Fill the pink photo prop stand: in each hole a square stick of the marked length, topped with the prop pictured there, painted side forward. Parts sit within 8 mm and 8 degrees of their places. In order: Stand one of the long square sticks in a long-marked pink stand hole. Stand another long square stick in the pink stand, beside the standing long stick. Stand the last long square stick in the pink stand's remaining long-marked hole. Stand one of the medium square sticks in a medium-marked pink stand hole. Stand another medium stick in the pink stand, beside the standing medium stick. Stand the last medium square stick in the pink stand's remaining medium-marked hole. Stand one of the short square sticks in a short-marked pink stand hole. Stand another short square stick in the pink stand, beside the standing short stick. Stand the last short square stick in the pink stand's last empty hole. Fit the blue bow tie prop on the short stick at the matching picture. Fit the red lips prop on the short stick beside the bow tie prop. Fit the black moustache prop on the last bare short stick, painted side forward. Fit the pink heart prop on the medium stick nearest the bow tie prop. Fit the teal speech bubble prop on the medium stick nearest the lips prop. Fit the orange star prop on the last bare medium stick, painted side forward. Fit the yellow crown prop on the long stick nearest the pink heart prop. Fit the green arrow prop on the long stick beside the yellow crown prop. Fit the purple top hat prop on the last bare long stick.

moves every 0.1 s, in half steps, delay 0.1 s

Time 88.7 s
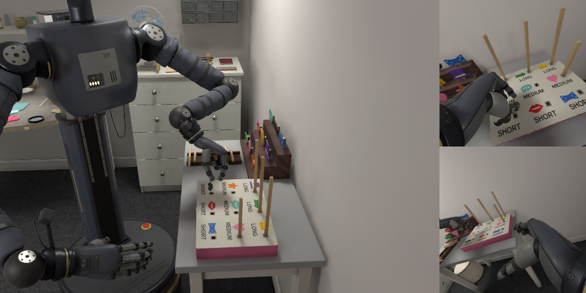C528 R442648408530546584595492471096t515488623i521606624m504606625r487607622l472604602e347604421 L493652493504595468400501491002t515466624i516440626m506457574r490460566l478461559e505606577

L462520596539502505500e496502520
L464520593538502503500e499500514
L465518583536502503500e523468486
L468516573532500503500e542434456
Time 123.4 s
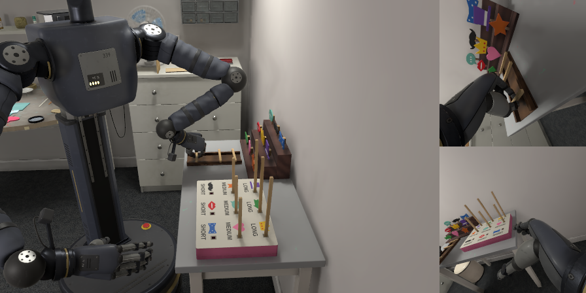C528 R442648408530546584595492471096t515488623i521606624m504606625r487607622l472604602e347605421 L474673563496582557400500492000t515462624i516444625m507456569r490460561l479460555e511594565

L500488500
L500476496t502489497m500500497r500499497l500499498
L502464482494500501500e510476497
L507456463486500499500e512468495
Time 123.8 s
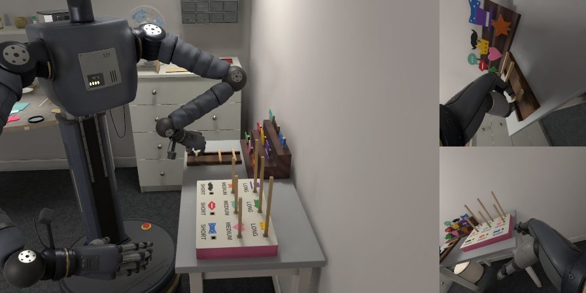C528 R442648408530546584595492471096t515488623i521606624m504606625r487607622l472604602e347605421 L473670562496582557400500492000t515463624i516444625m507456566r491460558l479460553e512593565

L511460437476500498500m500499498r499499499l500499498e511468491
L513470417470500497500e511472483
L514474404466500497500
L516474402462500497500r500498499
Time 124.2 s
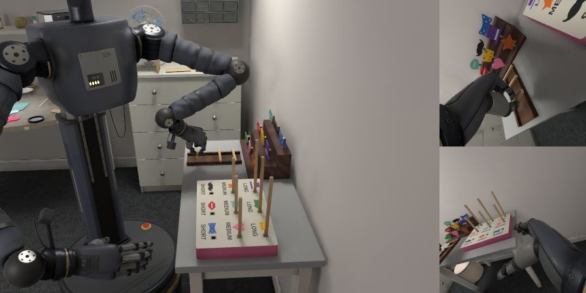C528 R442648409530546584595492471096t515488623i521606624m504606625r487607622l472604602e347604421 L476662549497591542400500493000t515462624i516444625m507455563r490458557l478459551e514586563

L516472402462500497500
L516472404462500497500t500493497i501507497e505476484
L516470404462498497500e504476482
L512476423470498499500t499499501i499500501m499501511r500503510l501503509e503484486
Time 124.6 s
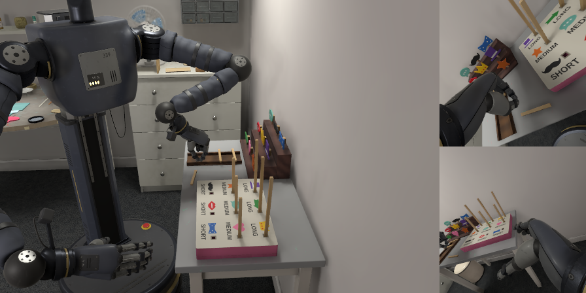C528 R442648408530546584595492471096t515488623i521606624m504606625r487607622l472604602e347604421 L480656523499599511400500492000t516459623i517448624m507455563r490457556l478458551e516580558

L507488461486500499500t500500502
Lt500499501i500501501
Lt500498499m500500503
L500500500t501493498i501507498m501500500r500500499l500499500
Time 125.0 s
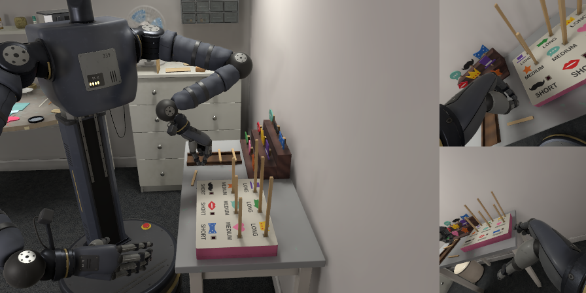C528 R442648408530546584595492471096t515488623i521606624m504606625r487607622l472604602e347605421 L481653515500600502400500492000t515460625i516446626m506456573r490460565l479462559e516579557

Lt500497499i500502499m500500499r500500499l500499499
Lt500511503i499485503
Lt500523503i497464502m500500501r500500501
Lt500546500i497458500l500500501
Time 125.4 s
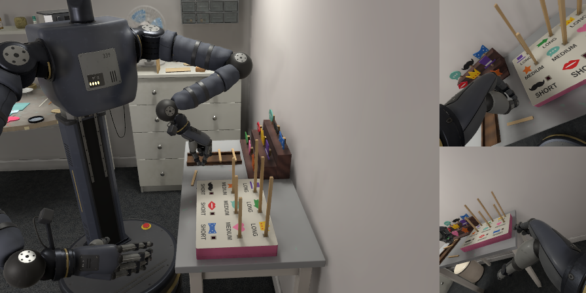C528 R442648408530546584595492471096t515488623i521606624m504606625r487607622l472604602e347605421 L481653515500600502400500492001t515464626i516439628m506456573r490460565l479461559e516579557

Lt501538498i500463495
Lt500530495
hold
Lt500508498
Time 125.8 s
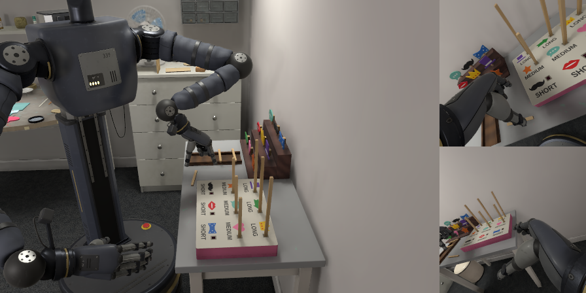C528 R442648408530546584595492471096t515488623i521606624m504606625r487607622l472604602e347605421 L481653515500600502400500492065t515507624i515397625m506456574r490460566l479461560e516579557

hold
L500500502t500490501i500505501
L498504504504500500500t500484501i500512501
L496508504508502499500t500485499i500512501
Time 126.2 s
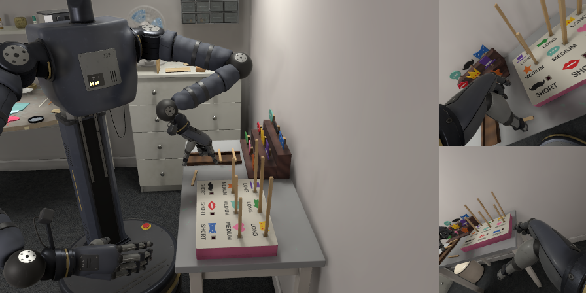C528 R442648408530546584595492471096t515488623i521606624m504606625r487607622l472604602e347605421 L481654515500600502400500492063t515506624i515400626m506456574r490460566l479461560e516579557

L495512506512504499500t500489494i500508499
L493514509514504501500t500489486i500508489
L493514509514504501500t500490484i500510484
L493514509514504499500t501490488i501510484
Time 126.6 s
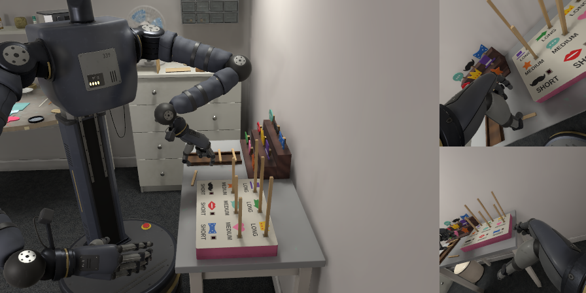C528 R442648408530546584595492471096t515488623i521606624m504606625r487607622l472604602e347605421 L480656517500599511400500494037t515488615i515416620m506456574r490460566l479461560e515581555

L493516509514504499500t501488494i501510491
L493516509516504501500t502490498i502511497
L493514509516504501500t501489499i501509499
L495514508514504501500t500499500i500501499
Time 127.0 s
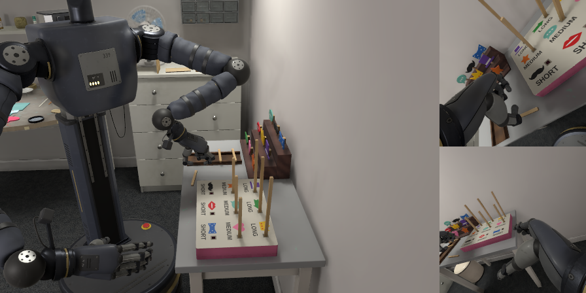C528 R442648408530546584595492471096t515488623i521606624m504606625r487607622l472604602e347605421 L478660520500597524400501498016t517474606i517430608m506456574r490460566l479461560e513584550

L493516509514504501500i500501499m500500498r500500499l500500499
L493516509514504499500t500501500i500505500m500501500r500500501l501500500
L493516509514504499500i500504501m500500501
L493516509514504499500t501496500i501504501m500500501r500500501e492508481
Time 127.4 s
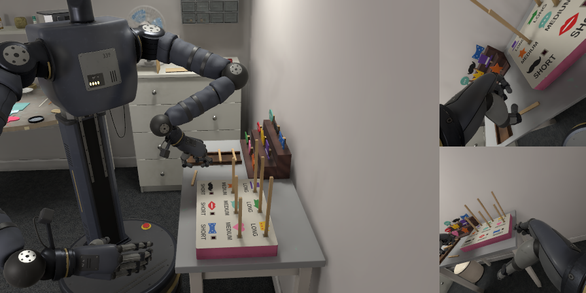C528 R442648408530546584595492471096t515488623i521606624m504606625r487607622l472604602e347605421 L477663522501594533400501501014t517474606i517433607m506457574r490460566l479461559e512586547

L493516511514504501500t500499500i500501500e490506479
L493514509514504501500t500497499i500503498m500500498r500500498l500500499e491508483
L493514509514504501500t500501500i500501499m499500500r500500499l499500500
L493516509516504501500t500499499i500503499m500500499r500500499l500500499
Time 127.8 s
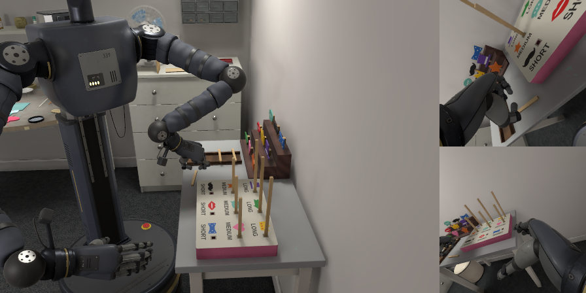C528 R442648408530546584595492471096t515488623i521606624m504606625r487607622l472604602e347604421 L475667525503590544400501504010t517471606i518436607m506457573r490460565l479461559e509589542

L495516508514504499500t500500501i500499501m500500501r500500501l500500501
L495516508512504499500t500498500i500501500r500500501l501500500
L493516509512504501500t500500501i500499501l500500501e488508481
L495518506510504501500t500499500e490502477
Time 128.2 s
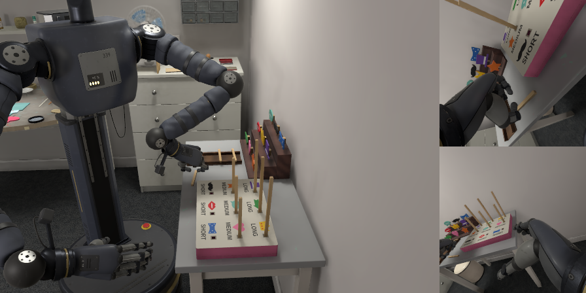C528 R442648408530546584595492471096t515488623i521606624m504606625r487607622l472604602e347604421 L474670527504585552400500507009t517471606i518436607m506457574r490460566l479461559e507591540

L496518504508502499500e490500479
L498518504e491502483
L498518502502500500500
L500514500
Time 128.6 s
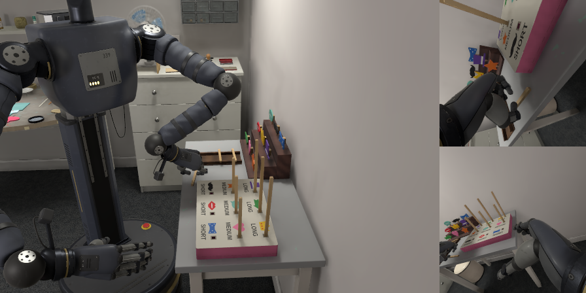C528 R442648408530546584595492471096t515488623i521606624m504606625r487607622l472604602e347605421 L473674528505582556400500508009t517470606i518436608m506457574r490460566l479461560e505591536

hold
L500502500
hold
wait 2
L500506502502500498500
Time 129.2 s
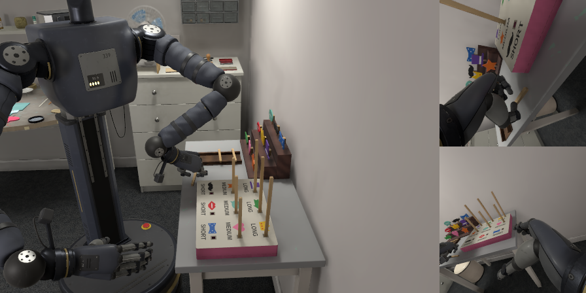C528 R442648408530546584595492471096t515488623i521606624m504606625r487607622l472604602e347605421 L473675528505582557400500508009t517470606i518436608m506457574r490460566l479461560e504592535

L498512502
L498516500500502496500
L500516498
L500514500500500498500
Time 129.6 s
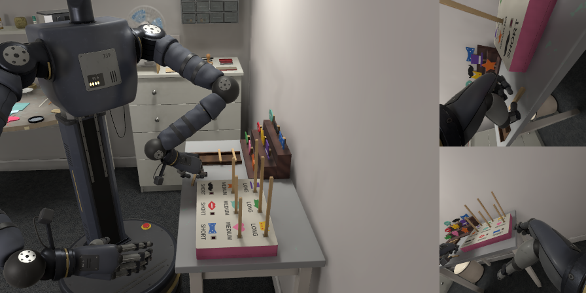C528 R442648408530546584595492471096t515488623i521606624m504606625r487607622l472604602e347605421 L473678528507582557400502509009t517470606i518436608m506457574r490460566l479461560e503595534

L500510500
hold
hold
hold
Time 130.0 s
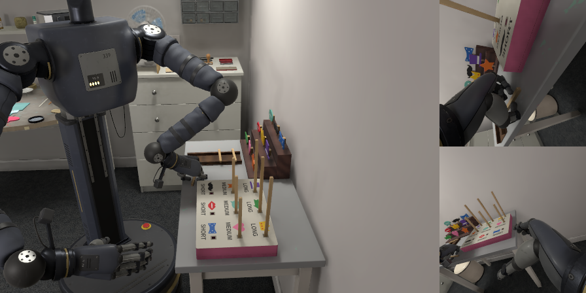C528 R442648408530546584595492471096t515488623i521606624m504606625r487607622l472604602e347605421 L473680528507582557400503509009t517470606i518436608m506457574r490460566l479461560e502596534

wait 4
Lt500495500i500505500
hold
Li500505500
Li501505500
L500498500i501505500
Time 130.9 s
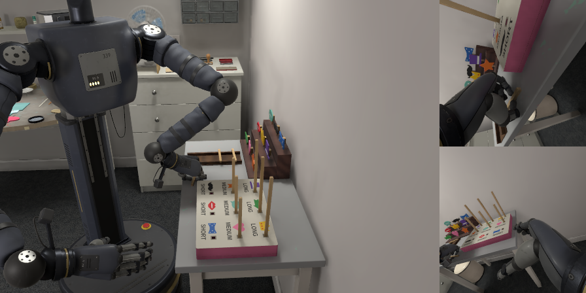C528 R442648408530546584595492471096t515488623i521606624m504606625r487607622l472604602e347605421 L473679528507582557400503509002t517466606i518440608m506457574r490460566l479461560e502596534

Lt501499500i501506500
Lt500498500i500506499
Lt500500499i500502498r500500499l500500499
Lt501497497i501503497m500500497r500500497l500500497
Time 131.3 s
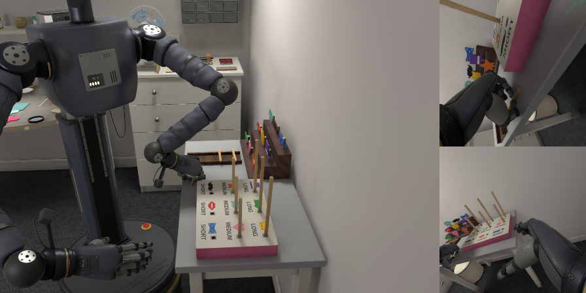C528 R442648408530546584595492471096t515488623i521606624m504606625r487607622l472604602e347605421 L473679528507582557400503509000t517465607i519445609m506457574r490460566l479461560e502596534

Lt501496497l501500497
Lt501495498i501504498m500500497r500500497
Lm500500497r500500497l501499498
Lm500500497l501500498
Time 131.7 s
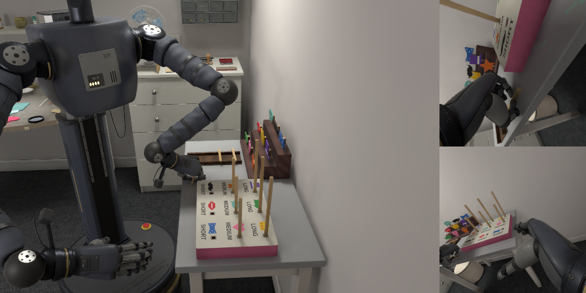C528 R442648408530546584595492471096t515488623i521606624m504606625r487607622l472604602e347605421 L473679528507582557400503509000t518465605i519445608m506457571r490460563l479461557e502596534

Lm500500497r500500497l500500498
Lm500500497r500500497l500500498
L500498500
L500492500i500505498m500500497r500499497l500499498
L500486502
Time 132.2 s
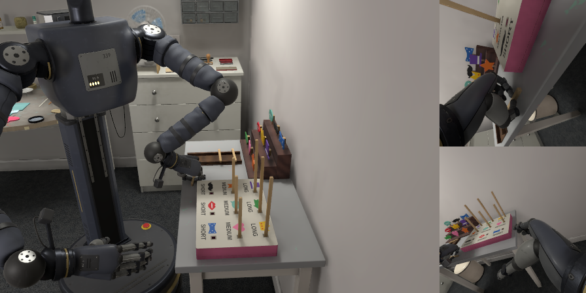C528 R442648408530546584595492471096t515488623i521606624m504606625r487607622l472604602e347605421 L473679528507582557400503509000t518465606i519445608m506456567r490460559l479460554e502596534

L500484502
L500484500t500495498m500499498r499499499l500499498
L500482500
L500482500
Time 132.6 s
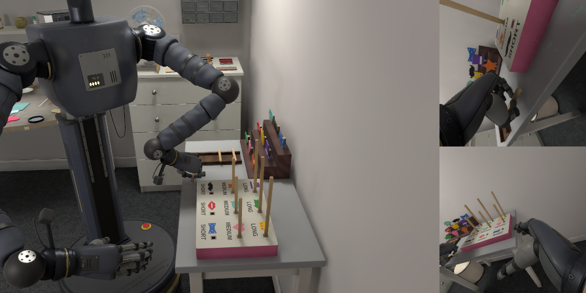C528 R442648408530546584595492471096t515488623i521606624m504606625r487607622l472604602e347605421 L473675528507582557400503509000t518465606i519445608m506456564r490459557l478459552e504593535

L500482500m500499499r500498499
L500486500
hold
hold
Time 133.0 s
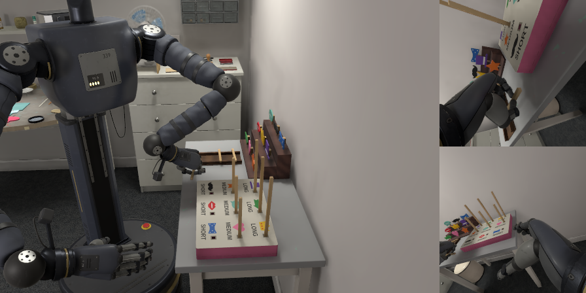C528 R442648408530546584595492471096t515488623i521606624m504606625r487607622l472604602e347605421 L473672528507582557400503509000t518465606i519445608m506455562r490457556l478458551e504592535

hold
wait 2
L497494492496500500500
L493486483492500501500
L487474465484498499500e498478480
